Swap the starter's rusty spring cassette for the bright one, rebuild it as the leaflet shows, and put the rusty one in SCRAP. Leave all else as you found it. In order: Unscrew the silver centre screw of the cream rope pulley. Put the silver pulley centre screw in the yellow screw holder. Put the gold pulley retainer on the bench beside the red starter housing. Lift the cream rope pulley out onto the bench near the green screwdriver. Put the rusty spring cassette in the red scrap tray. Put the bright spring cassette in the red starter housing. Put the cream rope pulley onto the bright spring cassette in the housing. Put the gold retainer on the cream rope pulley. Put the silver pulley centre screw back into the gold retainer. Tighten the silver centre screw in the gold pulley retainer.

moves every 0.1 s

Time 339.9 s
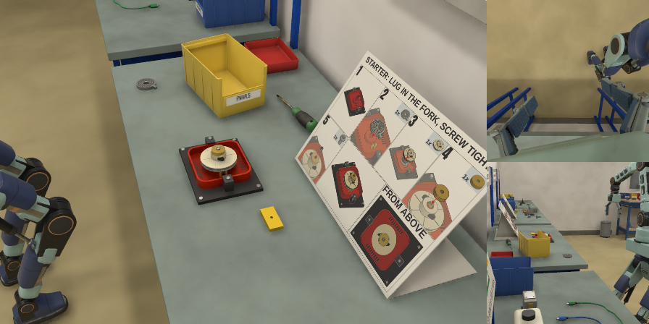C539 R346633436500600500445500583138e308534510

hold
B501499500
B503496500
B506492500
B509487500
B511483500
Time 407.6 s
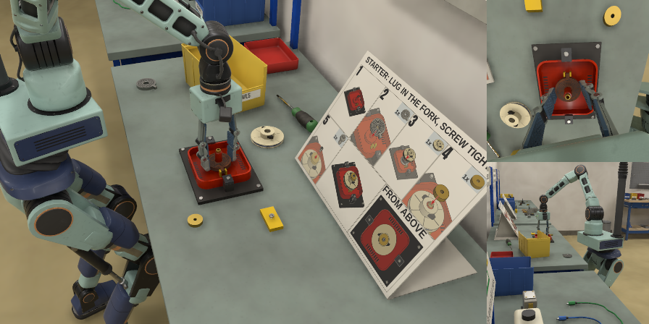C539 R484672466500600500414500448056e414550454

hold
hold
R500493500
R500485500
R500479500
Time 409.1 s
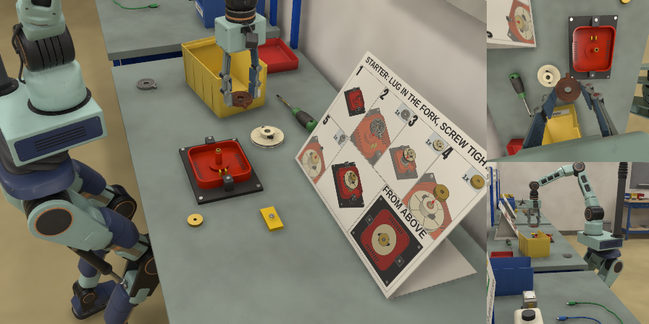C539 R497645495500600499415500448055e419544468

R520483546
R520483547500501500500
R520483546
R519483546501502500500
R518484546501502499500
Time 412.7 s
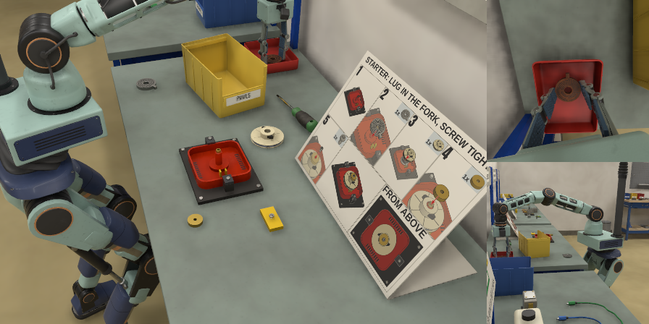C539 R522676600500600500414500448055e465592535

R500503500
hold
hold
R500502500500500500515
R500502500500500500510
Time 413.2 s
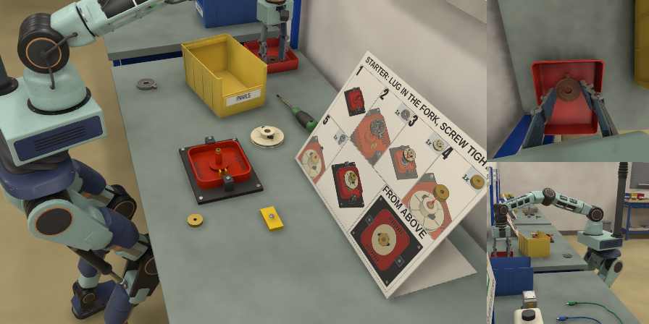C539 R522677600501600500414500448060e465592535

R500501500
hold
R500496500
R500489500
R499477501
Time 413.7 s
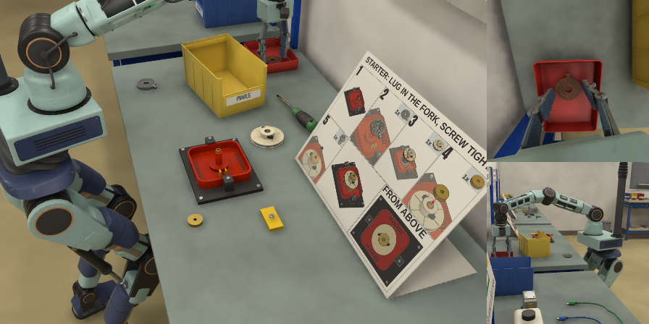C539 R522674600500600500414500448066e465591535

R498467501
R489466505
R473473511500501501500
R459483516500501500508
R452491516500501500500
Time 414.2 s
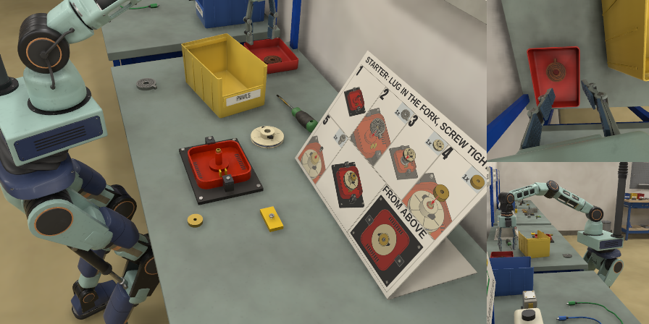C539 R509660606501600500414501449068e460580533

R449496514
R449498510500499501500e489480494
R447499506500497501500
R448499501500496501500
R448499496500496501500
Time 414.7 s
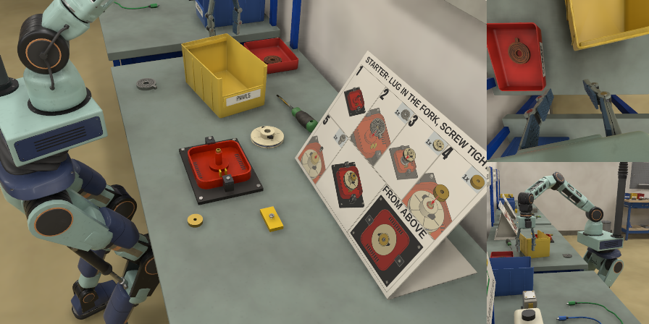C539 R480659609501600500416501446074e453566530

R450500490500495501500
R451502485500493501500e487479485
R451503480499492501500e486480483
R453503476499491501500e484480482
R455503472500490501500e482479480
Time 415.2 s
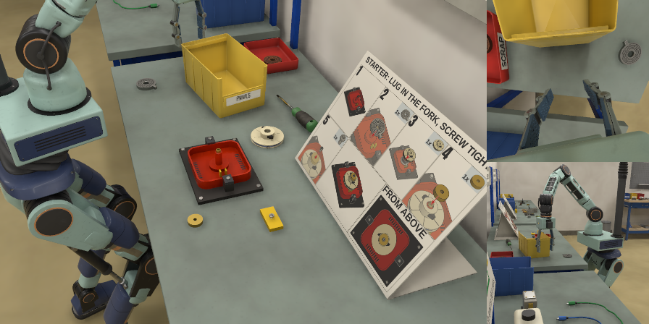C539 R454660599501600500424501435074e444554521

R458503468500491501500e481480478
R461503466499491501500
R463503463499491501500
R466502461500491501500
R470502458500491501500
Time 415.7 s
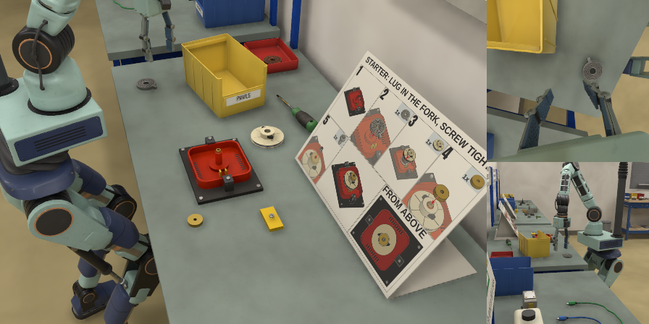C539 R434662579501600501437501423074e430542509

R475502458499492501500e475486472
R480504462499494501500
R486508470499495501500
R492511481
R497511492499499501500
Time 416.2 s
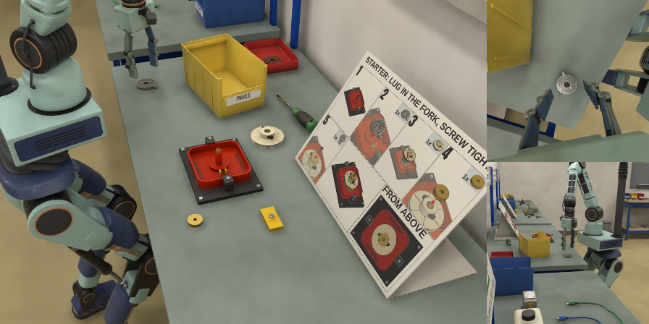C539 R426666563501600500444501417074e420537498

R499508498
hold
hold
hold
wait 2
R501506502
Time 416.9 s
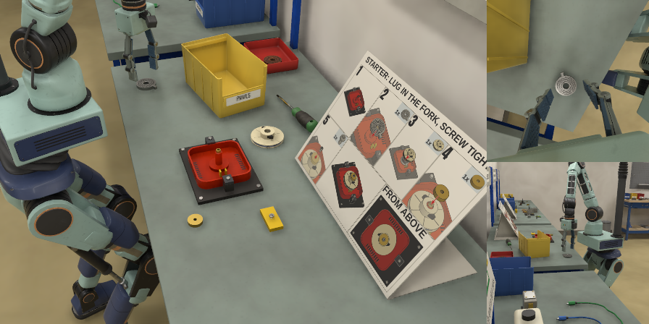C539 R426667563500600500444500417074e421537499

R501513504
R500519504
R500520503
R500516501
R500510501
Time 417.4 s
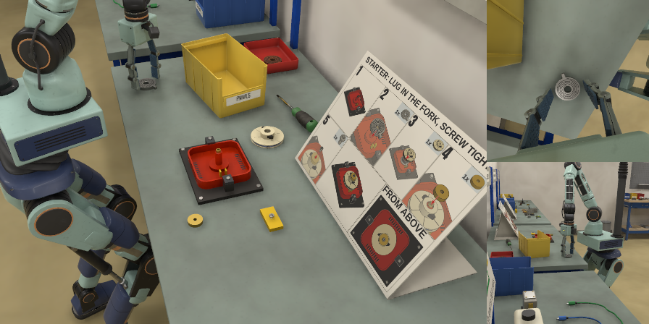C539 R426676565500600499444500417074e427540507

R499505500
R500501500
hold
hold
hold
R500500500500499500476
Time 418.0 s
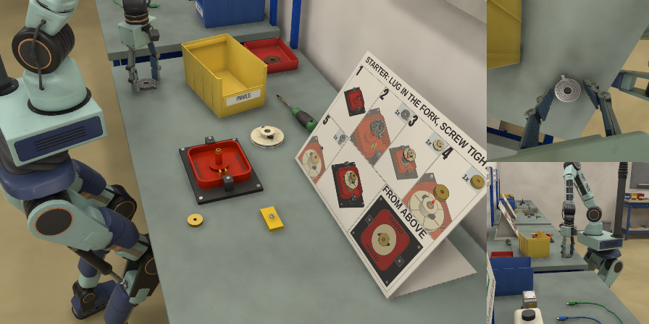C539 R426678565500600500444500417074e428541508

hold
hold
hold
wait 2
R500500500500500500492
hold
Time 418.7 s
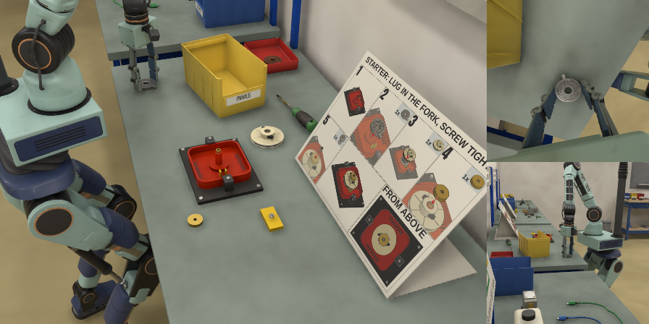C539 R426678564500600500445500417057e428541508

hold
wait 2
R500493500
R500484500
R501472500
R502464498500501500500
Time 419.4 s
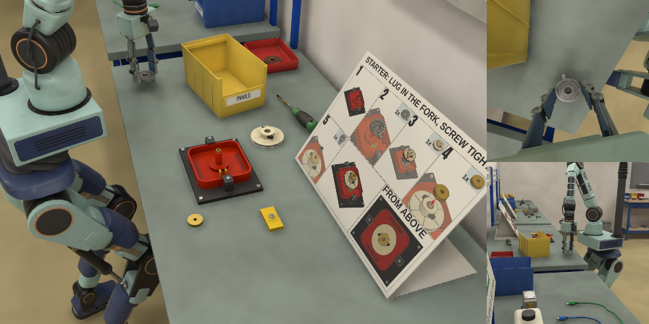C539 R426669565501600500445500417057e423538503

R506465489500502500500e482494466
R510470481500504501500e498503455
R517478472500506501500e498506454
R522489463500507500500e492507457
R525497457499508500500e491509458
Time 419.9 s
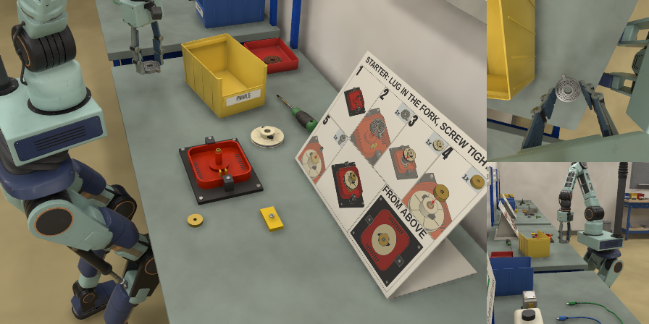C539 R434657551500600501437501423057e417538481

R527499454499509500500e490511459
R527499454499509500500e488511462
R526499455499509499500e486510466
R526500454499509499500e485510470
R527500454499509499500e484510473
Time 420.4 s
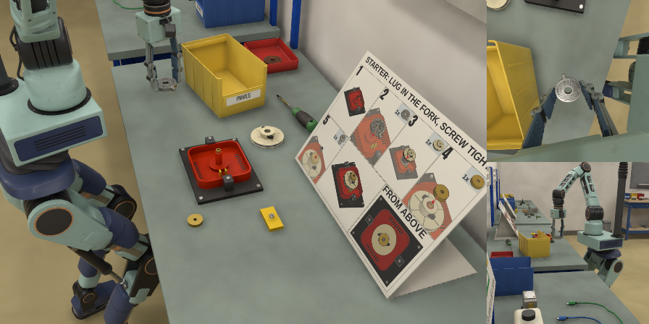C539 R448657526500600501425500434057e410545460

R526500455499509500500e484509478
R527499454499509500500
R527499455499509499500
R527500454499509499500
R526500454499509499500
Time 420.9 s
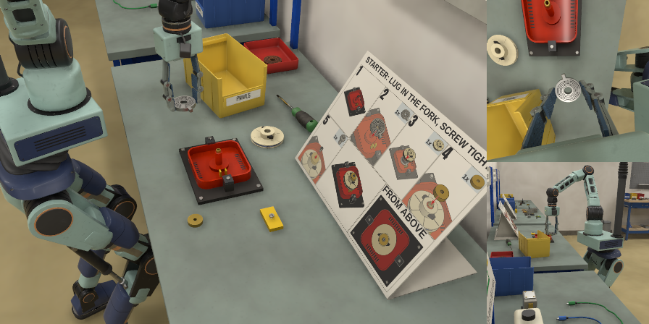C539 R463657501500600501415500448057e403551448

R527499455499509500500
R527499455499509500500
R527500455499509500500
R526500455499509499500
R526499456499509499500
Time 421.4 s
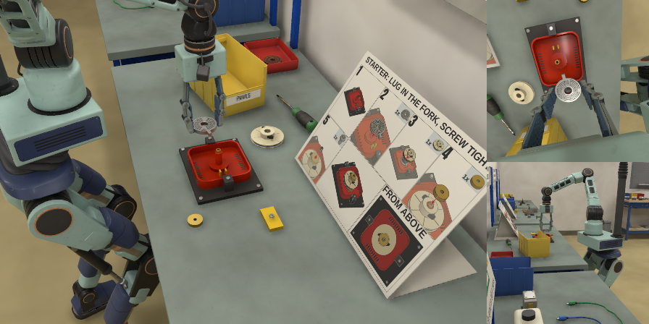C539 R477656477500600501407500463057e402556442

R522501462499508499500
R518504470499506500500
R512507480499504500500e507508494
R507509490e505507495
R502508497e502503497
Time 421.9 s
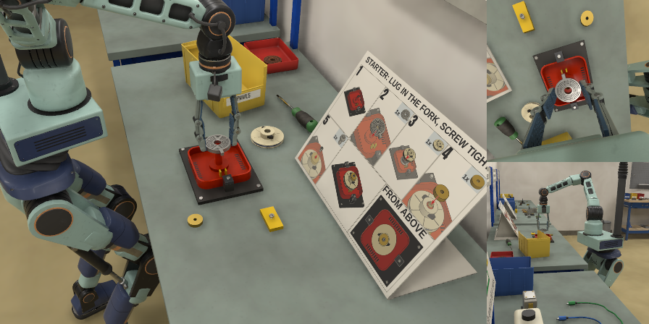C539 R484659465499600500404500471057e405560439

R500503500499500499500e501500500
R500500501
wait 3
R500500500
hold
hold
R500501500
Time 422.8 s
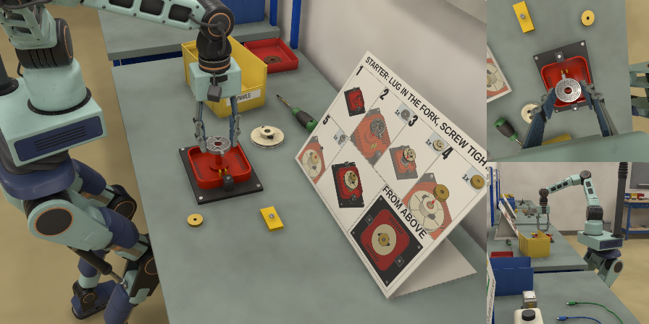C539 R484660465500600500404500471057e405560438

R500503501
R500505501
R500506500
R500505500
R500503500
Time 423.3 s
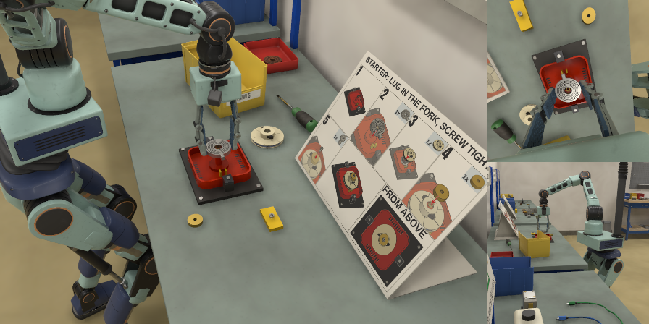C539 R484662466500600500404500471057e406561438

R500502500
R500503500
R500503500
R500502500
R500503500
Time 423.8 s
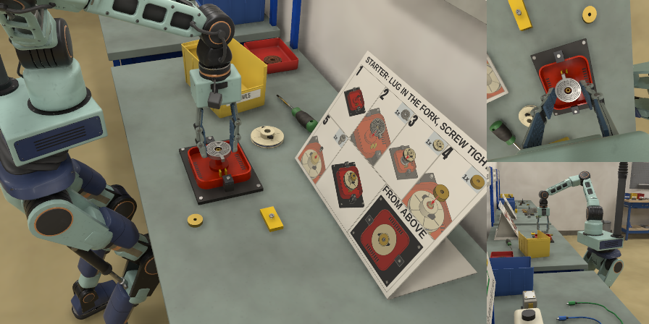C539 R484664466500600500404500471057e407561438

R500505500
R500505500
R500505500
R500505500
R500505500
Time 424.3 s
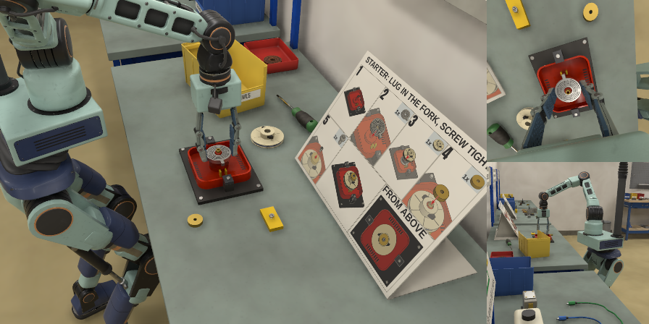C539 R484667466500600500404500471057e408562437

R500505500
R500505500
R500505500
R500504500
R500503500
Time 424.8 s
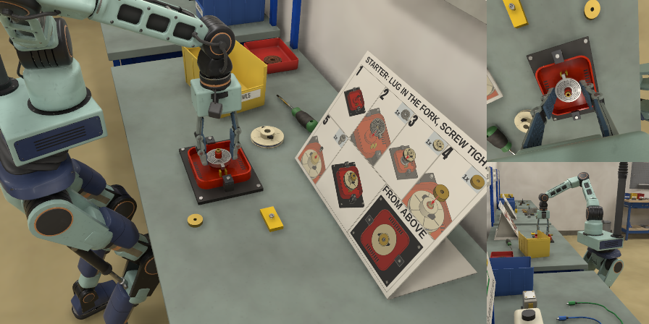C539 R484669466500600500404500471057e409563437

R500502500
R500502500
R500503500
R500503500
R500503500
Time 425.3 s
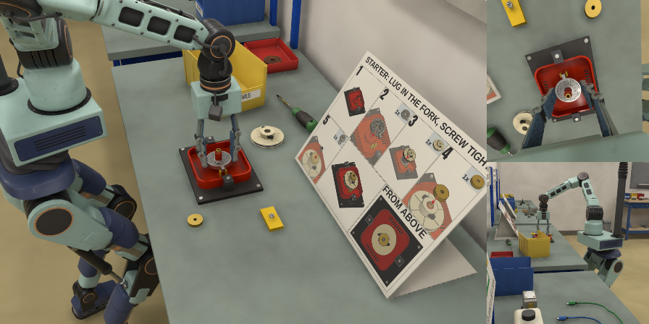C539 R484671466500600500404500471057e410564437

R500503500
R500503500
R500502500
R500502500
R500502500
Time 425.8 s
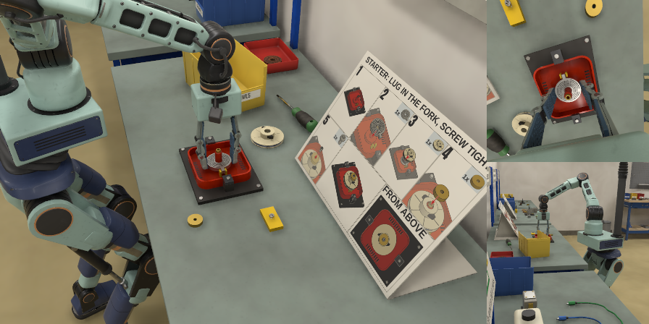C539 R484672466500600500404500471057e410564437

R500504500
hold
R500500500
hold
hold
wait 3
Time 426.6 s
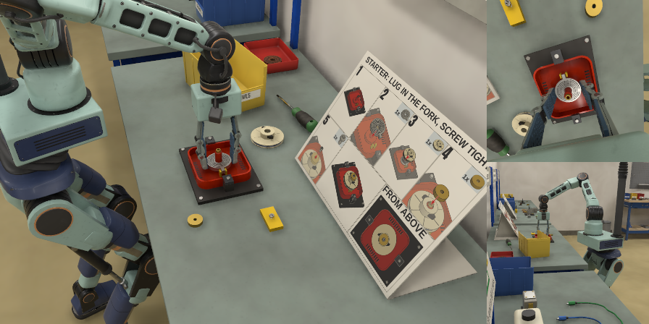C539 R484672466500600500404500471057e410564437

R500500500500500500514
R500500500500500500511
hold
hold
R500497500
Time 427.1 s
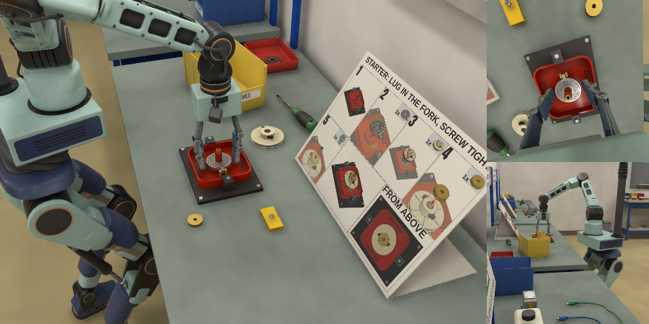C539 R484672466500600500404500471068e410564437

R500489500
R501480502
R504470505500499500500
R512470512500497500484
R525482526500494500500e524502508
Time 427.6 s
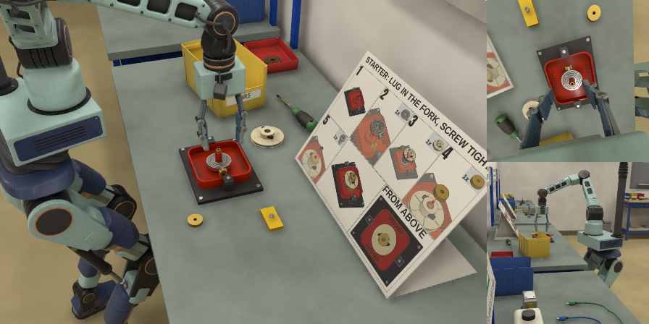C539 R487659470501600500405501468066e409560440

R534495537500492501500e541510509
R538500542500491501500e547512513
R537501541500491500500e545512516
R536500539500492499500e542513518
R534503535500493499500
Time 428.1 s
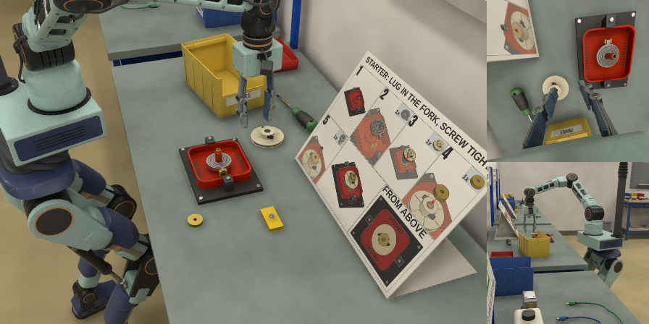C539 R507659491499600500412499453052e432566448

R526511528500494499500
R516516518501496499500
R507515508501498499500
R502511501
hold
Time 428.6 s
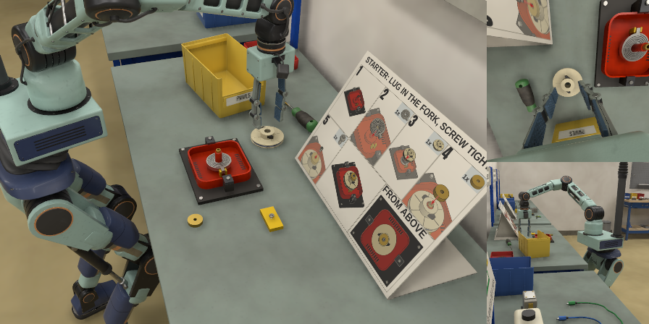C539 R513666498500600500414500449052e442572452

R500501500
hold
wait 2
R500505500
R500511500
R500516500
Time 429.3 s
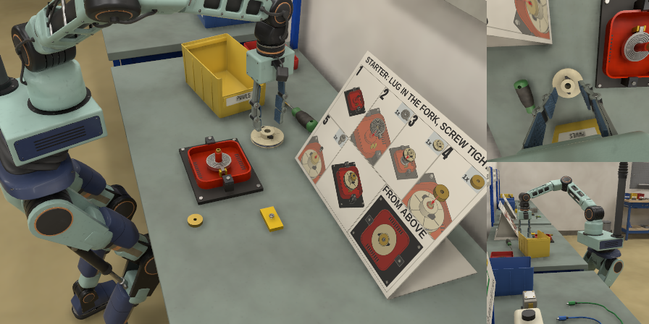C539 R513668498500600500414500449052e443572452

R500517500
R500514500e504508497
R500510500
hold
hold
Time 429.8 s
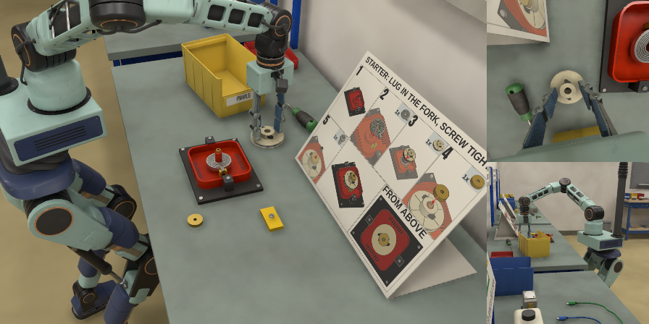C539 R513674498500600500414500449052e445575451

R500500500500500500477
R500500500
hold
hold
hold
